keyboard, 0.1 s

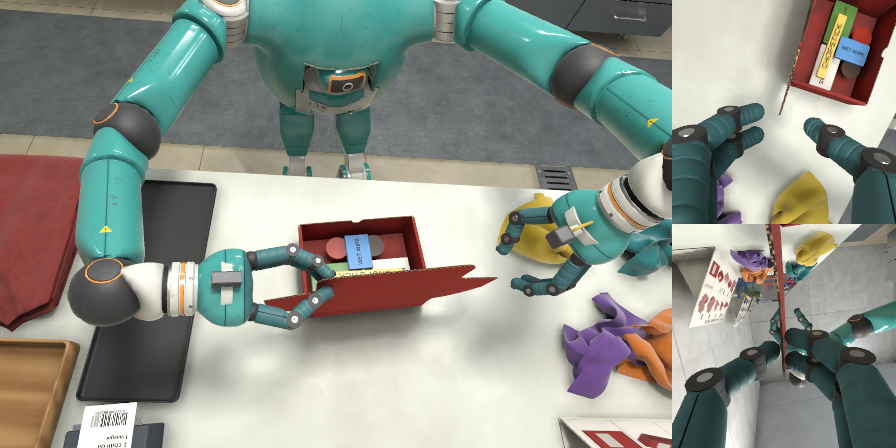R 14 462 139, 96 24 13, -11 -7 99, 3, tips 0 -12 145, 12 9 147, -12 8 147. L 291 485 181, -31 94 -9, -37 -3 93, 34, tips 0 26 145, 12 -25 146, -12 -25 147. Base. Camera 742, 6 90 43, 100 -7 0

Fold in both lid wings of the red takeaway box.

R> x3 thumb 0 1 0 index 0 -1 0
